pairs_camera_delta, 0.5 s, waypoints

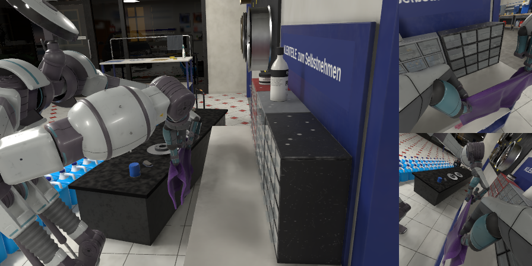R -73 76 982, -2 93 37, 15 -36 92, 0, tips 18 49 153, 28 66 156, 9 56 78. L -47 44 1203, -4 100 -9, -97 -1 25, 0, tips 22 -45 154, 26 -66 156, 9 -56 79. Camera 1422, -5 -95 -31

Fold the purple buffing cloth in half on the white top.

R: position x=-2 y=+6 z=-1 rotation rx=-0.5 ry=-1.9 rz=-0.1 thumb thumb_x=+6 thumb_y=+22 thumb_z=-8 index index_x=+1 index_y=-23 index_z=-9 middle middle_x=+0 middle_y=+0 middle_z=+0 | L: position x=-2 y=+0 z=+0 rotation rx=+1.4 ry=+0.0 rz=-0.1 grip=+1 thumb thumb_x=+1 thumb_y=-26 thumb_z=-10 index index_x=+3 index_y=+24 index_z=-10 middle middle_x=+0 middle_y=+1 middle_z=+1
